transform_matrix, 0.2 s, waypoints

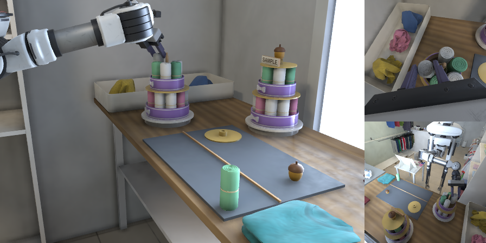R 884 177 269, 64 17 -75, 26 -97 0, 40. Base. Camera 33 -964 449, 62 72 -31, 76 -65 0
matrix: 0.723 0.255 0.642 0.884 0.194 -0.967 0.167 0.177 0.663 0.004 -0.749 0.269; gripper: 0.040
base: 0.000 0.000 0.000

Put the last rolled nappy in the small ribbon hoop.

matrix: 0.724 0.256 0.641 0.884 0.194 -0.967 0.167 0.177 0.662 0.003 -0.749 0.249; gripper: 0.030
